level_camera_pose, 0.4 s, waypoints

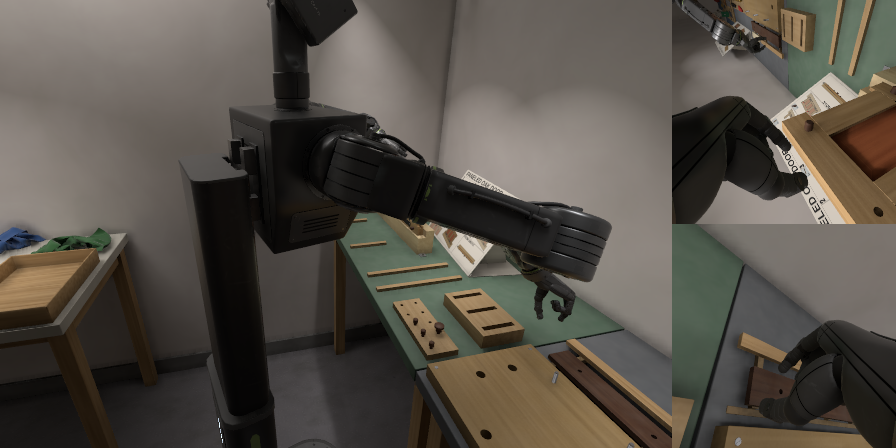R 506 526 677, -2 99 -15, 98 -1 -19, 19, tips 13 17 105, 13 61 105, 5 37 62, -9 34 55, -18 33 50. L 250 305 1293, 75 60 28, -24 -14 96, 16, tips 13 -19 105, 13 -58 106, 5 -37 62, -8 -34 55, -18 -33 50. Base. Camera 640, 0 39 92, 100 0 0
R627632419498599485598499481019t500500500i500500500m500500500r500500500l500500500 L562576573575560528476486596016t500500500i500500500m500500500r500500500l500500500 B500500500

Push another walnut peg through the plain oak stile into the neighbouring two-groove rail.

L562583567590537524472507596005t499493500i500510500m500500499r500501500
